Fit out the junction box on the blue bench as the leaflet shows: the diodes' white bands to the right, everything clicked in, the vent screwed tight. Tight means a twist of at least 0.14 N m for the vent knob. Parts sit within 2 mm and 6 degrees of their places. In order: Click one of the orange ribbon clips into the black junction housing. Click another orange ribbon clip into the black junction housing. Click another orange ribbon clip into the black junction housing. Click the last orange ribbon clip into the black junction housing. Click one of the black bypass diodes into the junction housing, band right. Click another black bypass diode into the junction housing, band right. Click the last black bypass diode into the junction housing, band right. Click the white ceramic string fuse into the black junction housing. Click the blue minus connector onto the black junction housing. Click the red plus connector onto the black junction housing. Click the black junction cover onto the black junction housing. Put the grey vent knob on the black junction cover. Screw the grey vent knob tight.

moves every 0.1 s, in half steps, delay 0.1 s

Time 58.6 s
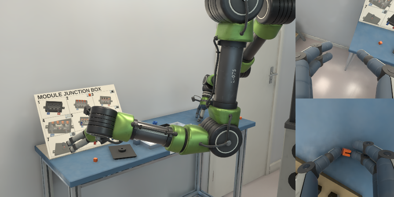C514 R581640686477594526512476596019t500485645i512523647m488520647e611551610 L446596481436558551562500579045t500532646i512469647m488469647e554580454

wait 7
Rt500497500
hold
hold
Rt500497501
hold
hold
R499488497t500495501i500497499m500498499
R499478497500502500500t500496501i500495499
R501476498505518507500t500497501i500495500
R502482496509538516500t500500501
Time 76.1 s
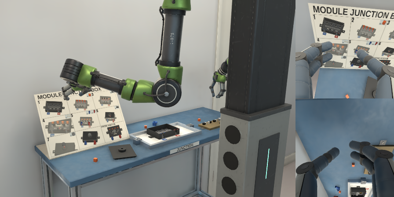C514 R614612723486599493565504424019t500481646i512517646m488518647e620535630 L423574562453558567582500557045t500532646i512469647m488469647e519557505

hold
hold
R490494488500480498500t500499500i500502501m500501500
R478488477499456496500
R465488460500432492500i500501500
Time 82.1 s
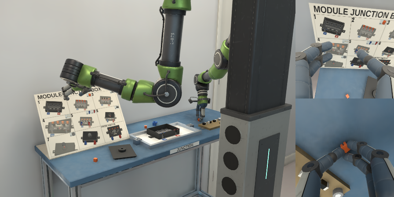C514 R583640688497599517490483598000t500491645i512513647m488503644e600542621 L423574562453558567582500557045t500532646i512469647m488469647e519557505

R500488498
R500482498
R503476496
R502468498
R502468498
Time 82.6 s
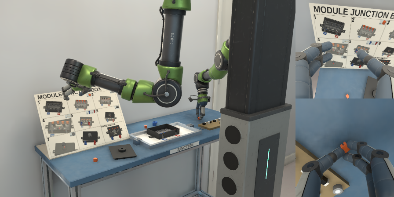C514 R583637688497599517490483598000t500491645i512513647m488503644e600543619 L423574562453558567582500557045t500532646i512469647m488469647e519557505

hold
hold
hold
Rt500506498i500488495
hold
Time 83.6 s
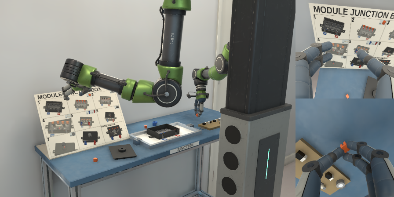C514 R579631684497598518490481598000t500491645i512512647m488503644e600547612 L423574562453558567582500557045t500532646i512469647m488469647e519557505

R393472404507500506500
R388476399505500505500
R386482399503500505500
R386488399503500505500
R384492398
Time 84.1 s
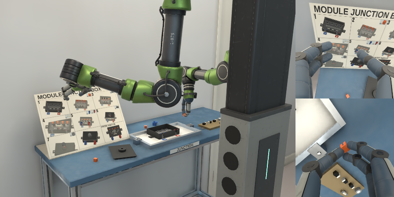C514 R556626664494597523491476597000t500491645i512512647m488503644e599553594 L423574562453558567582500557045t500532646i512469647m488469647e519557505

R384496398
R385500397
R386504399502500502500
R388508401
R394512409504500503500
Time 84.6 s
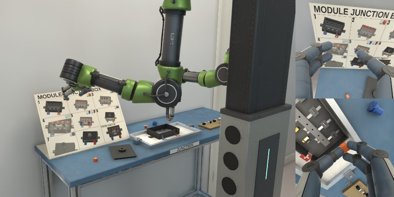C514 R531625642493597525491474596000t500491645i512512647m488503644e595555586 L423574562453558567582500557045t500532646i512469647m488469647e519557505

R408514420
R426516434503500505500
R445516450
R466514468
R483506484
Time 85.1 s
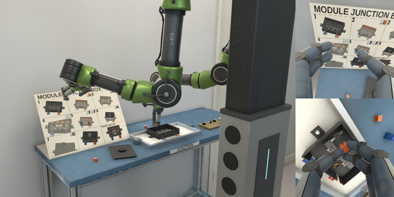C514 R513629627492596527492472596000t500491645i512512647m488503644e589554584 L423574562453558567582500557045t500532646i512469647m488469647e519557505

hold
hold
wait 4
R504500501
hold
hold
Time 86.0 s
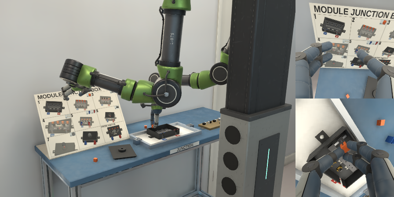C514 R511629625491596527492472596000t500491645i512512647m488503644e588553584 L423574562453558567582500557045t500532646i512469647m488469647e519557505

hold
R500512500
R498526500
R498530500
R500522500
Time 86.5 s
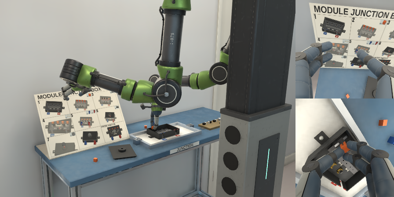C514 R511632626492596527492472596000t500491645i512512647m488503644e587553585 L423574562453558567582500557045t500532646i512469647m488469647e519557505

R500514500
R502508498
R502506498
R502504498
R502506498
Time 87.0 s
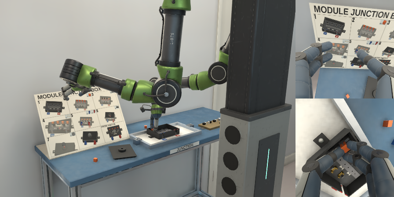C514 R511635626492596527492472596000t500491645i512512647m488503644e586553585 L423574562453558567582500557045t500532646i512469647m488469647e519557505

R502506500
hold
hold
hold
Rt500505498i500491497
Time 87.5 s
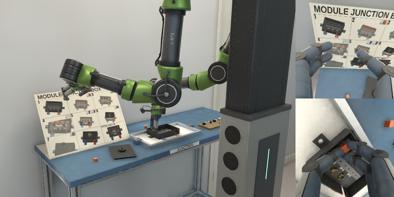C514 R511636626492596527492472596000t500491645i512512647m488503644e586553585 L423574562453558567582500557045t500532646i512469647m488469647e519557505

R504498499t500502499i500497499
R505498497t500499500i500501500m500501500
Rt500498500i500502500m500503500
Rt500497500i500503500m500504500
Rt500496500i500504500m500505501
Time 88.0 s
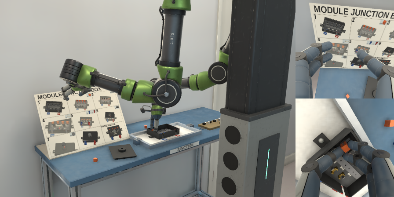C514 R511636625491596527492472596003t500489645i512514647m488504644e586553585 L423574562453558567582500557045t500532646i512469647m488469647e519557505

Rt500495500i500503499m500508501
Rt500494500m500507501
Rt500494501m500506502
Rt500494501i500502500
Rt500494502m500502501
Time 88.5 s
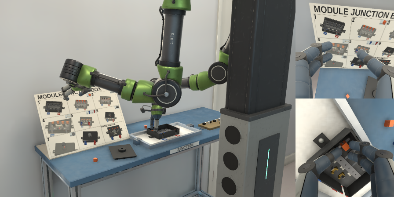C514 R511636626491596527492472596012t500486644i512516646m488514646e586553585 L423574562453558567582500557045t500532646i512469647m488469647e519557505

R503500496t500494502
R503498496t500494502m500501500
R505496495t500495502i500500501
R505492497t500499500i500499500m500498499
R503488496t500504499i500496499m500496499
R500484500t500500501i500498500m500501500
R502484500t500499501
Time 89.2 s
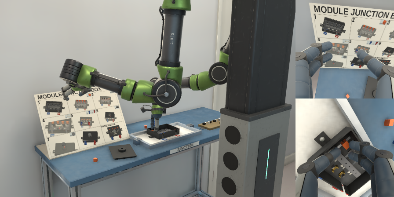C514 R512635625492596527492472596012t500485645i512516646m488513646e587553585 L423574562453558567582500557045t500532646i512469647m488469647e519557505

R502488500
hold
R502496498
hold
hold
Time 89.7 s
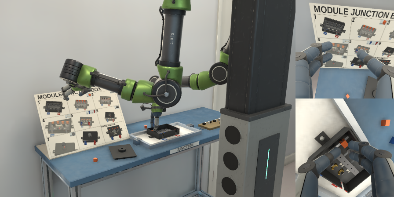C514 R511633625492596527492472596014t500484646i512515646m488515646e587553584 L423574562453558567582500557045t500532646i512469647m488469647e519557505

hold
R507498495497500493500
R510498492493498486500
R513498488490496481500
R513500488489496483500
R512506490492498488500
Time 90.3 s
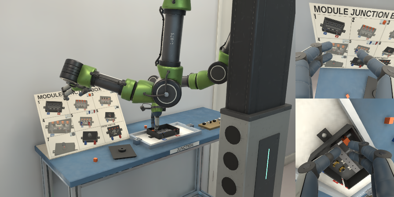C514 R513633624497597524489476596014t500484646i512515646m488515646e585552586 L423574562453558567582500557045t500532646i512469647m488469647e519557505

R507508495
R504512499
R504514501
R504514501
R504516501
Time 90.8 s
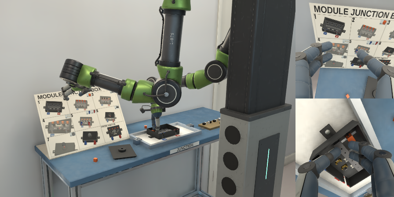C514 R514635623502598521487480597013t500484646i512514646m488515646e582551587 L423574562453558567582500557045t500532646i512469647m488469647e519557505

R504518501
R504520501i500502502
Ri500503503
hold
Ri500503504
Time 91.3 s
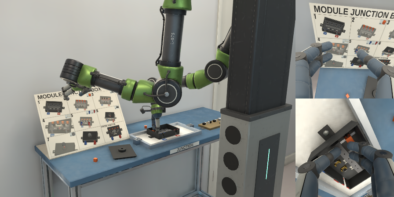C514 R514635623501598521488479597013t500484646i512513644m488515646e582551587 L423574562453558567582500557045t500532646i512469647m488469647e519557505

hold
Ri500504505
R502514498
R500502500500498500500i500505505
R495490503503498505500i500506506
R488494510508498512500i500507506
R483502515511498517500i500507504
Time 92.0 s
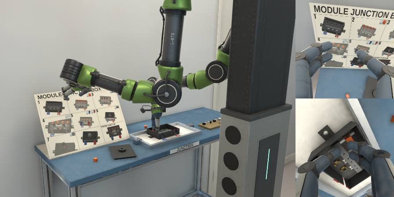C514 R513635624499597523488477597014t500484646i512515648m488515646e583552587 L423574562453558567582500557045t500532646i512469647m488469647e519557505

R489508512i500500499
R497508505505500507500i500497497
hold
R500504500i500501498
hold
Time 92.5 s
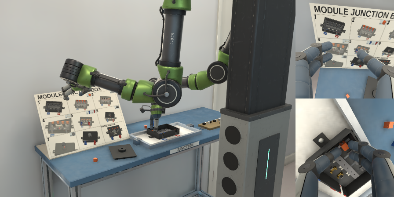C514 R511636626492596527489472595013t500485645i512514647m488515646e585552586 L423574562453558567582500557045t500532646i512469647m488469647e519557505

hold
Rt500498500
Rt500503500i500499501m500496500
R500502500t500504500i500498501
Ri500498501m500495500
R500500502t500504500i500496500m500495500
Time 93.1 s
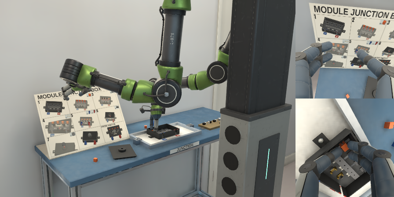C514 R511636626492596527489472595008t500487645i512513646m488513646e584552586 L423574562453558567582500557045t500532646i512469647m488469647e519557505

Rt500499500i500502500m500495500
Rm500495500
Rt500501500i500501501m500500499
R502498500t500505499i500498500m500499499
R502496500t500508497i500495499m500497498
R502494500t500509496i500494498m500495498
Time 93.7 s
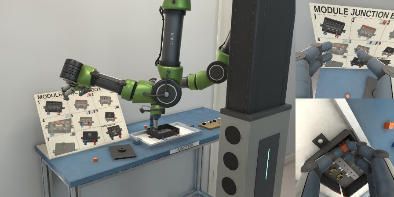C514 R511636626492596527489472595003t500489645i512511646m488507646e584552586 L423574562453558567582500557045t500532646i512469647m488469647e519557505

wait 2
Rt500503499i500499500m500502501
Rm500502501
hold
Rt500503499
L505500497500502502500t500495500i500504500m500504500
Rt500496500i500506500m500507501 L519510488495512515500t500488500i500512500m500512500
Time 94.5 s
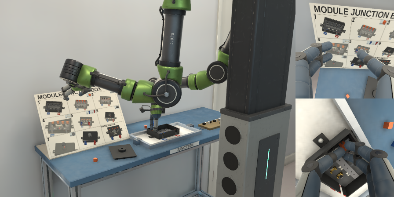C514 R511636626493596527489473595000t500491644i512508646m488504645e584552586 L423574562453558567582500557045t500532646i512469647m488469647e519557505

Rt500484501i500516501m500519502 L533522476490526531500t500494500i500505500m500505500
Rt500476501i500523501m500526501 L543544468480540547500t500490497i500508498m500508498
R502496500t500480501i500521501m500522501 L546562465472548556500t500496500i500503500m500503500
R500478500499502504500t500482501i500523502m500513500 L548580465460556555500t500491498i500506499m500506499
R500458502500506508500t500483501i500525503 L545590469449560549500t500481492i500515495m500515495
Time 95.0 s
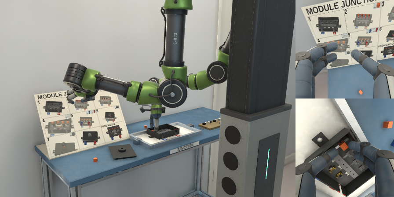C514 R511635626493596527489473596028t500477644i512516644m488528647e585552586 L429581557454553571589525539023t500519644i512479646m488479646e524557505

R513434509497514514500t500487500i500520502 L539592471438562542500t500498500i500502500m500502500
R529414518496520522500t500491500i500502500 L536594475435562538500t500508503i500497502m500497502
R555400538494528529500t500498500i500495500 L534592474434564533500
R580396555493534535500t500505500 L533592478432566531500
R602404570494536538500t500506500i500496500 L530590482433568527500
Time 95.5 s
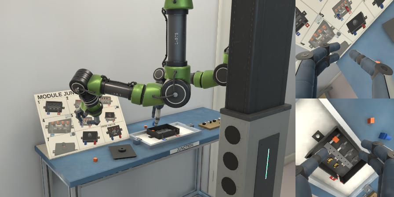C514 R514621629484595526501474597059t500459645i512537646m488533647e594555582 L437601551466569564580557480018t500517645i512483646m488483646e527557504

R612414578496538540500t500505500 L526592485434570521500
R620428582500538539500 L519592488436570513500
R621436584502538539500 L515590489440570506500
R623444587504538540500 L510580492446564495500
R623452589506538540500 L507568493453554488500
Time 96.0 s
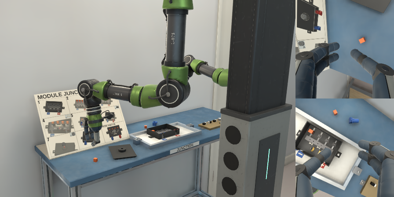C514 R537603646464589530534483592051t500465645i512533646m488533647e609557573 L443622547482590539545543421021t500520645i512482647m488482647e523557504

R627458589508538538500 L505550497464542488500
R628466590511538537500 L504538499475532491500
R628474590513538537500 L504522499487520495500
R625482587515538536500
R612492578516534532500
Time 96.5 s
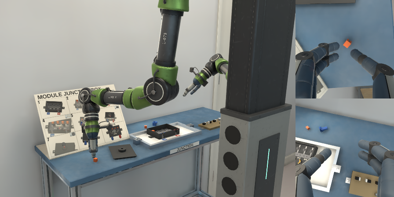C514 R562594666451574546561492579050t500466645i512533646m488533647e611557569 L444634546499598518518518403021t500520645i512482647m488482647e514557510

R598498567515530526500
R575506552512524519500
R553512538509518514500
R530510521
hold
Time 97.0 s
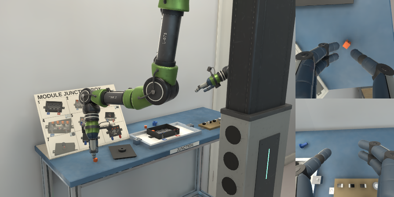C514 R582594681449559562577499564050t500466645i512533646m488533647e611557572 L444634546499599517517517403021t500520645i512482647m488482647e514557510

hold
R502498498500502500500
hold
L500502498
L501514496
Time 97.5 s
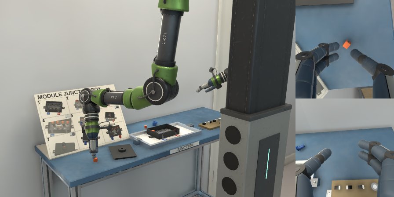C514 R584594682449558564578500562050t500466645i512533646m488533647e611557572 L444634546499598517517517403021t500520645i512482647m488482647e514557510

L501526496
L501530496
L501524496500502502500
L500516498
L500512498
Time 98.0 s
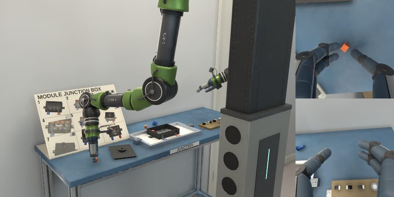C514 R584594682449558564578500562050t500466645i512533646m488533647e611557572 L444639546499599517517517403021t500520645i512482647m488482647e513557510

L500508498500500500500
hold
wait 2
Lt500496500i500505500m500505500
hold
Li500505500m500505500
